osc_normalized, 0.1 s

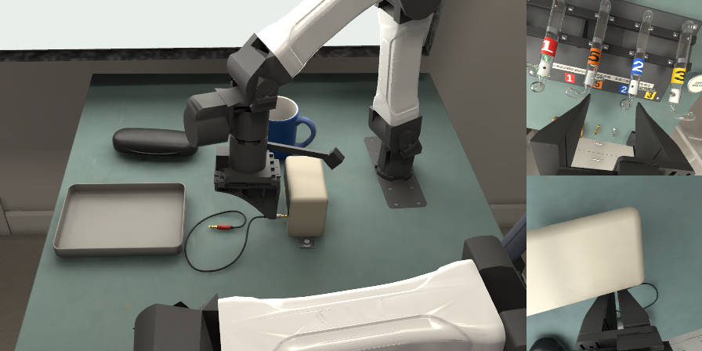R 302 -173 797, 4 15 -99, 7 99 15, 6. L 400 296 887, 2 -5 -100, 6 100 -4, 75. Camera 415 541 1516, -10 -74 -66, -99 11 3

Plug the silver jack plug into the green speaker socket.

[-0.019, 0.002, 0.000, -0.001, 0.000, 0.006, 1.00, 0.000, 0.000, 0.000, 0.000, 0.000, 0.000, -1.00]
